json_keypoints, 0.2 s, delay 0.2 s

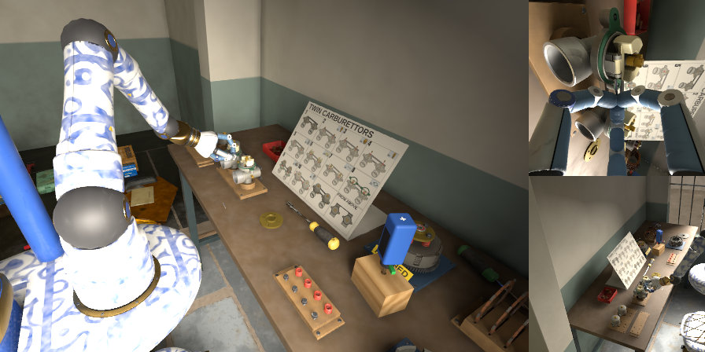R 483 358 946, 84 -11 -53, 40 -54 74, 0, tips 0 -8 133, 7 4 133, -7 4 133. Base. Camera 114 -470 1410, 44 73 -52, 86 -51 2
{"arm": {"points": [382.8, 370.7, 1010.0, 479.4, 363.2, 938.5, 487.4, 352.5, 953.3], "thumb": [0.0, -7.7, 132.5], "index": [7.2, 3.7, 132.7], "middle": [-6.5, 4.2, 132.5]}, "base": [0.0, 0.0, 0.000]}

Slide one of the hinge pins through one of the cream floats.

{"arm": {"points": [382.9, 370.5, 1012.4, 479.4, 363.9, 940.7, 487.4, 352.7, 955.2], "thumb": [0.0, -4.6, 129.7], "index": [2.1, 1.0, 129.3], "middle": [-2.0, 1.1, 129.3]}, "base": [0.1, 0.2, 0.000]}
